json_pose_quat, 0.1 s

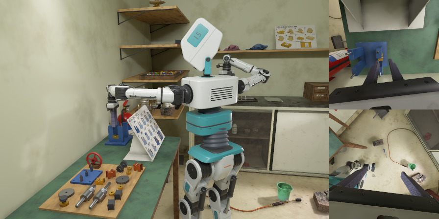R 301 -400 339, 0 0 -100, 0 -100 0, 128. L 520 466 156, 0 0 -100, -81 58 1, 35. Base. Camera -1046 962 659, 84 -49 -24, -51 -86 -2
{"right": {"position": [0.301, -0.400, 0.339], "rotation": [0.001, -1.000, 0.000, 0.000], "gripper": 0.128}, "left": {"position": [0.520, 0.466, 0.156], "rotation": [0.001, 0.457, -0.889, -0.003], "gripper": 0.035}, "base": [0.000, 0.000, 0.000]}

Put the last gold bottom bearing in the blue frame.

{"right": {"position": [0.300, -0.400, 0.339]}, "left": {"position": [0.478, 0.492, 0.170], "rotation": [0.002, 0.579, -0.815, -0.003], "gripper": 0.038}}
